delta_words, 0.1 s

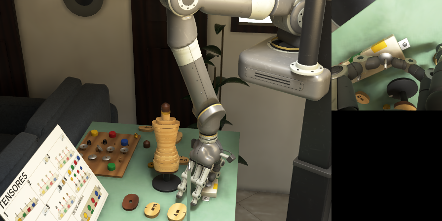R 128 949 1316, 0 100 0, -67 1 -74, 21, tips 0 -25 158, 30 107 170, 0 19 160, -30 108 170. Base. Camera 981, -1 45 89, 100 1 0

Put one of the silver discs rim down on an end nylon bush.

R right 0 open 2t500498500i500500500m500502500r500500500 B500500500
